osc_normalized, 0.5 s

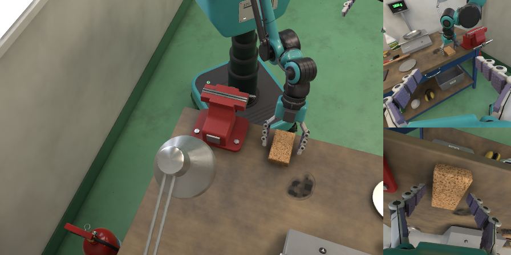R 681 -249 25, 30 -29 -91, 69 72 0, 93. L 515 105 228, 40 -87 -30, -91 -41 -2, 116. Camera 1107 -645 1031, -52 15 -84, 41 91 -10

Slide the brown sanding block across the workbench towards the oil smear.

[-0.001, 0.002, -0.003, -0.005, -0.002, 0.000, 0.06, -0.002, 0.001, 0.001, 0.000, 0.000, 0.000, -1.00]
